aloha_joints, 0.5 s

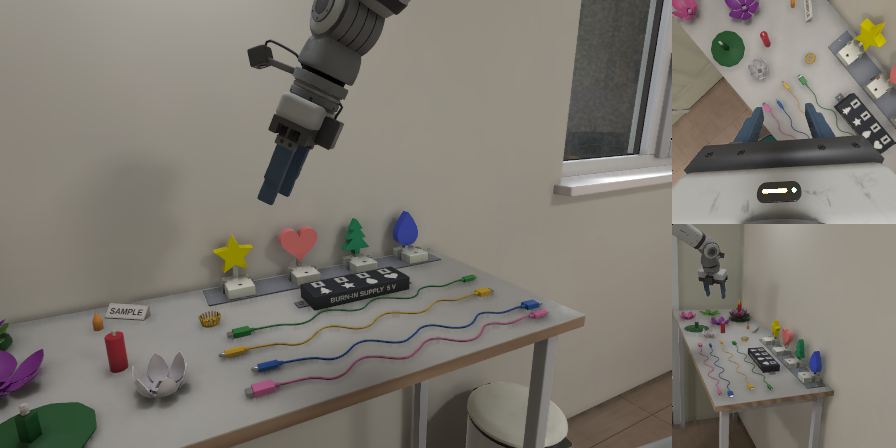R joints -33 14 105 21 41 -43, 495 350 251, 16 39 -91, 89 -46 -4, 60. Torso joints 454. Camera -40 432 339, 93 -28 -25, -29 -96 -2
[-0.582, 0.252, 1.833, 0.368, 0.719, -0.742, 0.54, 0.454]

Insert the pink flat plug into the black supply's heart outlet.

[-0.550, 0.335, 1.860, 0.648, 0.707, -0.432, 0.54, 0.454]
